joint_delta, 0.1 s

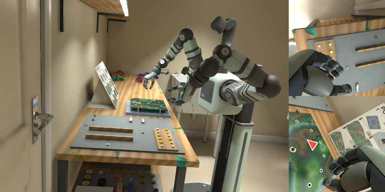R joints 157 0 -61 131 -54 -8 -43, 381 -372 139, 1 -1 -100, 99 16 1, 16, tips 13 25 105, 18 53 106, 4 54 106, -11 54 102. L joints 152 71 58 93 81 -40 67, 473 335 268, 56 -79 -24, 14 -19 97, 25, tips 12 -21 105, 18 -58 106, 4 -58 106, -10 -58 102. Torso joints 622. Base. Camera 823 1272 500, -24 -94 -24, -97 22 9

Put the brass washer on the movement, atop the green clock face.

R500499501501500501501499t500500500i500500500m500500500r500500500 L500500500499500500499501t500500500i500500500m500500500 B500502500
